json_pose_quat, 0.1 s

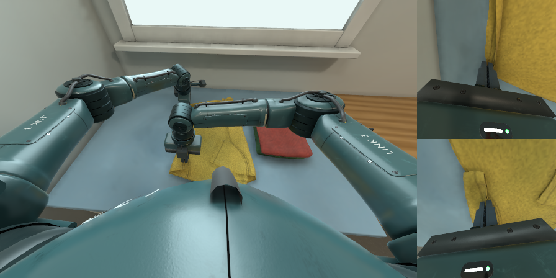R 358 119 18, -1 10 -99, 6 -99 -10, 3. L 687 166 24, 42 4 -91, -90 -8 -43, 2. Base. Head 5 52. Camera 104 7 475, 61 5 -79, 9 -100 0
{"right": {"position": [0.358, 0.119, 0.018], "rotation": [0.052, -0.998, -0.032, 0.003], "gripper": 0.003}, "left": {"position": [0.687, 0.166, 0.024], "rotation": [0.162, -0.719, 0.660, -0.145], "gripper": 0.002}, "base": [0.000, 0.000, 0.000], "head": [0.088, 0.907]}

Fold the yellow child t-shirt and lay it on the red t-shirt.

{"right": {"position": [0.362, 0.116, 0.028], "rotation": [0.070, -0.997, -0.040, 0.005], "gripper": 0.004}, "left": {"position": [0.686, 0.166, 0.024], "gripper": 0.000}}
